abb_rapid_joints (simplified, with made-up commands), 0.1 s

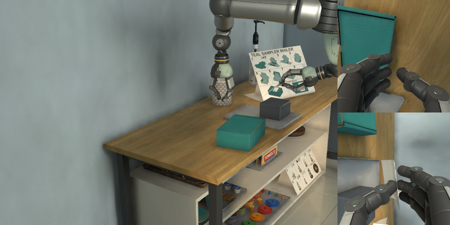R joints 35 69 -117 137 68 -21 31, 407 -201 960, 89 31 -34, 33 8 94, 0, tips 0 -3 142, 23 15 147, 0 11 145, -23 15 146. L joints 98 15 -114 84 -69 10 -5, 563 75 947, -1 0 -100, 96 27 -1, 7, tips 0 13 144, 23 -11 146, 0 -11 146, -23 -11 147. Torso joints 807. Base. Camera -379 1564 1473, 61 -73 -32, -78 -63 -4
T_ROB_R: MoveAbsJ [34.7,68.9,-117.1,136.8,67.9,-21.4,30.8], v10, fine, tool0;
T_ROB_R: g_MoveTo 0.0;
T_ROB_R: Set_thumb [0.0,-3.3,142.0];
T_ROB_R: Set_index [23.0,14.8,146.6];
T_ROB_R: Set_middle [0.0,10.7,144.6];
T_ROB_R: Set_ring [-23.0,14.7,146.4];
T_ROB_L: MoveAbsJ [97.6,14.8,-114.3,83.6,-68.9,10.2,-5.4], v10, fine, tool0;
T_ROB_L: g_MoveTo 6.8;
T_ROB_L: Set_thumb [0.0,13.5,144.4];
T_ROB_L: Set_index [23.0,-10.9,146.3];
T_ROB_L: Set_middle [0.0,-11.0,146.2];
T_ROB_L: Set_ring [-23.0,-11.2,146.9];
Set_torso [806.8];
Set_base [0.0,0.0,0.0];

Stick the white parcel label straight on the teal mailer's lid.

T_ROB_R: MoveAbsJ [32.2,59.3,-114.1,134.9,70.9,-25.3,25.0], v400, fine, tool0;
T_ROB_R: Set_thumb [0.0,1.6,139.2];
T_ROB_R: Set_index [23.0,14.8,146.3];
T_ROB_R: Set_middle [0.0,5.1,142.5];
T_ROB_R: Set_ring [-23.0,15.2,146.3];
T_ROB_L: MoveAbsJ [97.1,13.8,-114.2,82.6,-68.8,10.1,-5.3], v50, fine, tool0;
T_ROB_L: g_MoveTo 7.3;
T_ROB_L: Set_thumb [0.0,13.6,144.3];
T_ROB_L: Set_index [23.0,-11.4,146.4];
T_ROB_L: Set_middle [0.0,-11.3,146.4];
T_ROB_L: Set_ring [-23.0,-11.4,146.4];
